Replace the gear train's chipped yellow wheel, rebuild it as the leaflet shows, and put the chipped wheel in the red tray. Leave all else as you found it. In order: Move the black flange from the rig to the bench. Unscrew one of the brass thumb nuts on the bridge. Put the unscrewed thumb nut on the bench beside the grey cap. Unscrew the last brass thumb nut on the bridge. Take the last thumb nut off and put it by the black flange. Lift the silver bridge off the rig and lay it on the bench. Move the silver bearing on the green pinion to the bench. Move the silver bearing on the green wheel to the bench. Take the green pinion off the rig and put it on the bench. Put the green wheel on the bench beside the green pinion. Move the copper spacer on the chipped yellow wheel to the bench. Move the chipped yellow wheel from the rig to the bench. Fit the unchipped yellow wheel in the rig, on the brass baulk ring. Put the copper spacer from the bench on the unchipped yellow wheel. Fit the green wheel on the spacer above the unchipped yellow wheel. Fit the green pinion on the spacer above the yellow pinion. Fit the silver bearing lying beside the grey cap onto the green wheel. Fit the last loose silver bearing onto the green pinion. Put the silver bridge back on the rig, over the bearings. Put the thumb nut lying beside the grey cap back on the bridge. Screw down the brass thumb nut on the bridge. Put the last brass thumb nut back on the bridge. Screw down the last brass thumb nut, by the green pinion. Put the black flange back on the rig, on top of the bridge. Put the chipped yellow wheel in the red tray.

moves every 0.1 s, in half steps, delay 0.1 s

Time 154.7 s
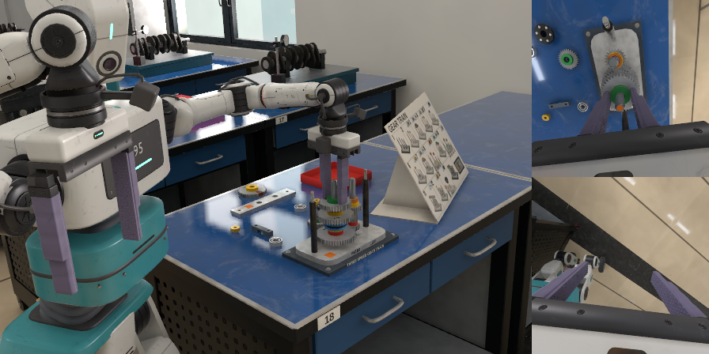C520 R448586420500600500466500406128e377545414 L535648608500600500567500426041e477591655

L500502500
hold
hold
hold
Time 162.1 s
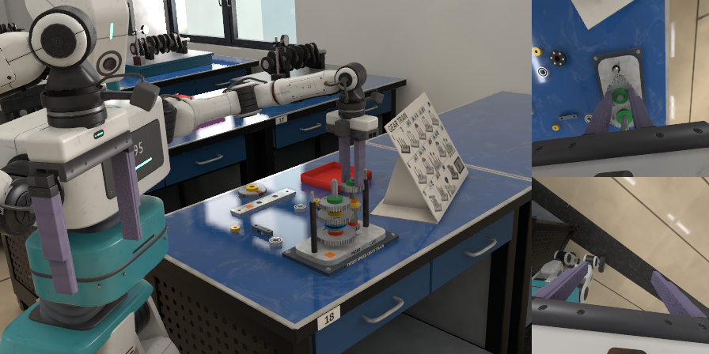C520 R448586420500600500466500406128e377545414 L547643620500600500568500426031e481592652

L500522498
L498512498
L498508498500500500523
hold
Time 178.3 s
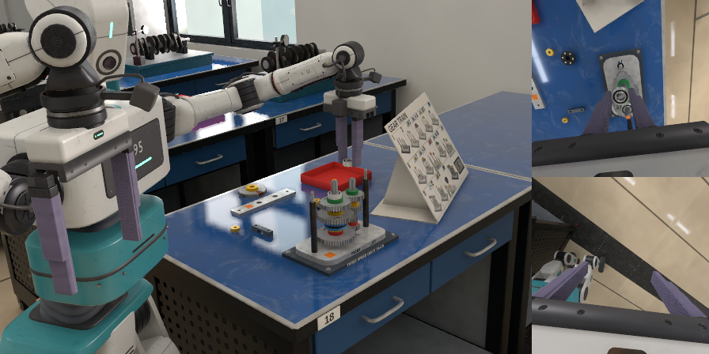C520 R448586419500600500466500406128e377545414 L546631620500600500567501426033e483590651

L500536498
L500528502
L500518500
L500510500
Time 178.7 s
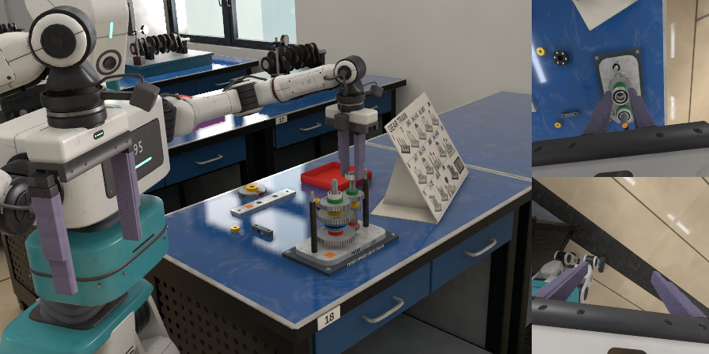C520 R448586419500600500466500406128e377545414 L547638620500600500568500426033e482591651

hold
hold
hold
L500510498
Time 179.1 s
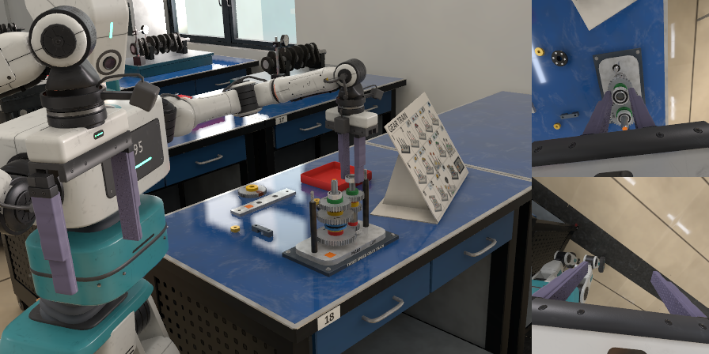C520 R448586420500600500466500406128e377545414 L547640620500600500568500426033e481591652

L500522498
L498526498
L498522498
L500514498
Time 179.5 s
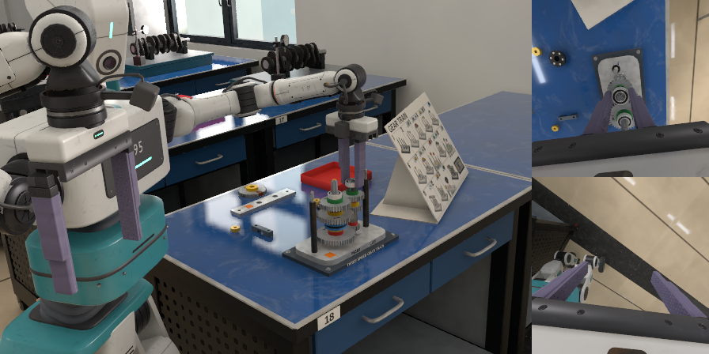C520 R448586420500600500466500406128e377545414 L547644620500600500568500426033e481592652

L500510498500500500521
hold
hold
hold
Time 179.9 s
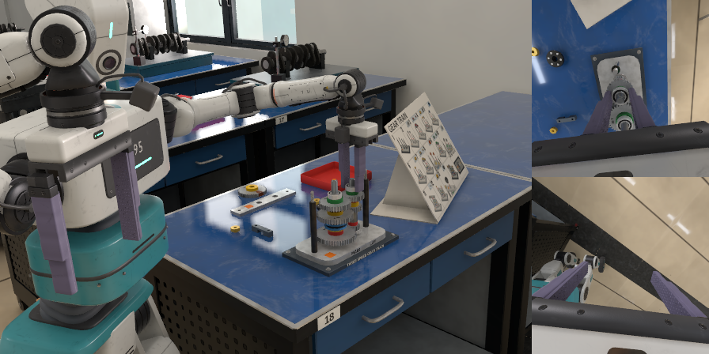C520 R448586420500600500466500406128e377545414 L547646619501600501568500426042e481592652

hold
hold
hold
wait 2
L500486502
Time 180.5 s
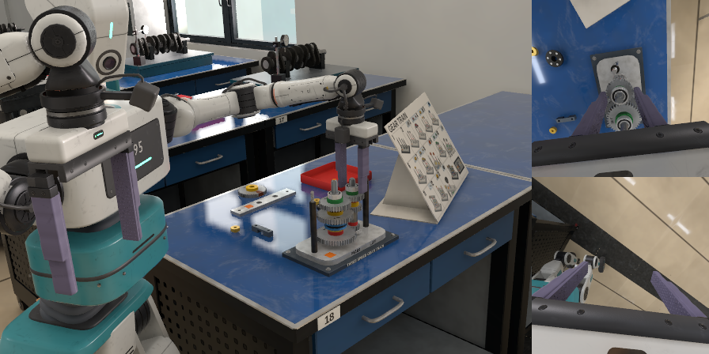C520 R448586419500600500466500406128e377545414 L547646619500600500568500426054e480592652

L500470500
L500446498
L498430502500500502511
L492434509
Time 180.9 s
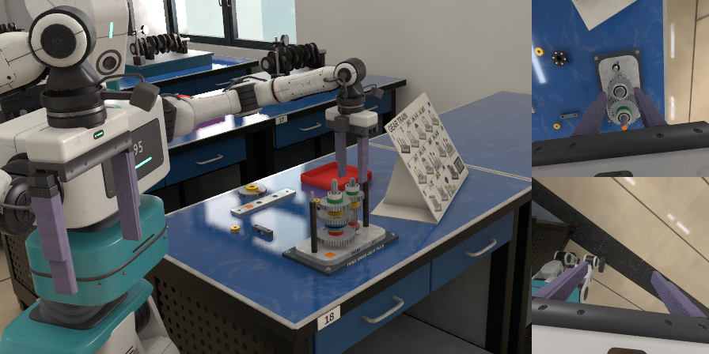C520 R448586419500600500466500406128e377545414 L547635620500600500568500426054e482590651

L484452519
L469478545
L452500566
L442518576
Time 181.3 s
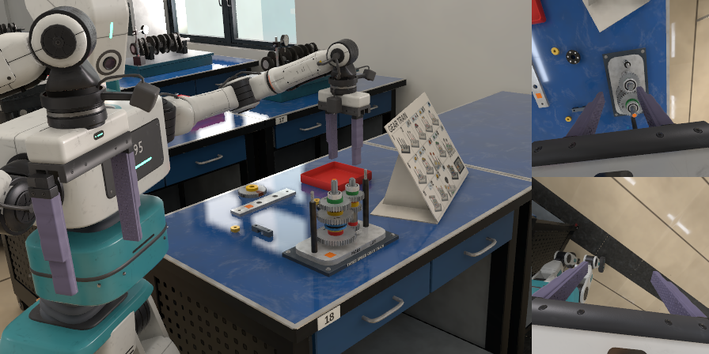C520 R448586419500600500466500406128e377545414 L540629629500600500568500426065e475588656

L438528577
L439536578e410482543
L441542578e409484535
L442544576e413482525
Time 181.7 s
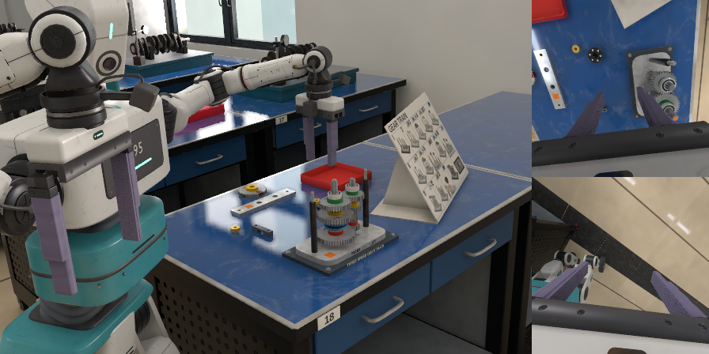C520 R447586419500600500466500406128e377545414 L528636644500600500568500426065e460585664

L442544576e419480518
L440544576e422484513
L442542576
L442544576
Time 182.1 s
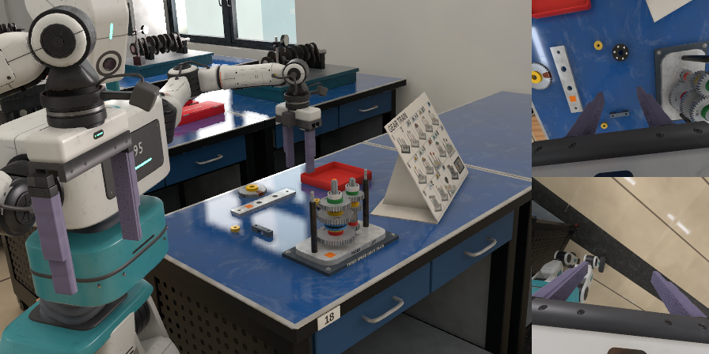C520 R448586419500600500466500406128e377545414 L512647662500600500568500426065e438580668

L442544576500500500500
L440544576
L442544576
L442546576e458506498
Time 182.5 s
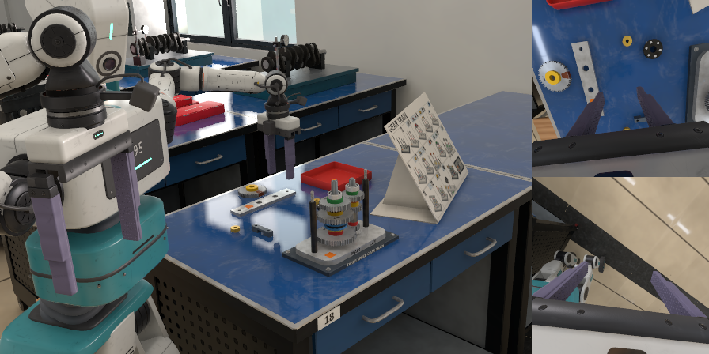C520 R447586419500600500466500406128e377545414 L499657679500600500568500426065e426577667

L445550572
L456558558
L467564542
L483552521
